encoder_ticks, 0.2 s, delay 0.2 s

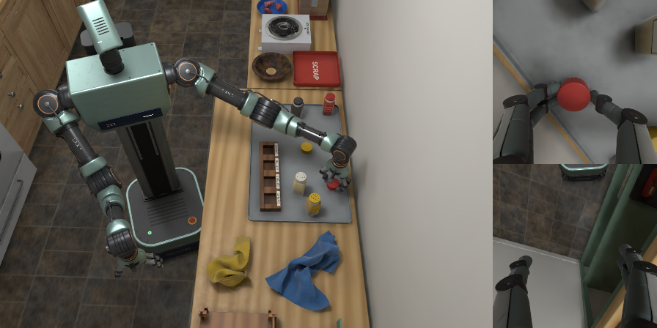R joints 46 -17 67 -13 -114 -83, 612 -99 926, 0 0 -100, 0 100 0, 126, tips 0 -75 146, 12 74 147, -12 74 147. L joints 48 49 36 31 -94 0, 487 691 895, 0 0 -100, -78 -62 0, 41, tips 0 29 145, 12 -29 146, -12 -29 146. Torso joints 701. Base. Camera 1190 119 2309, -53 16 -83, 31 95 -1
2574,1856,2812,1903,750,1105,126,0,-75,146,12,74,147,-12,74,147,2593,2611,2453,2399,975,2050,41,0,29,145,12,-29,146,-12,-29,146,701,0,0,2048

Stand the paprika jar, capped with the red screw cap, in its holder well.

2575,1856,2810,1904,751,1105,126,0,-75,146,12,74,147,-12,74,147,2515,2663,2535,2483,944,2110,26,0,8,138,12,-12,142,-12,-10,142,701,0,0,2048
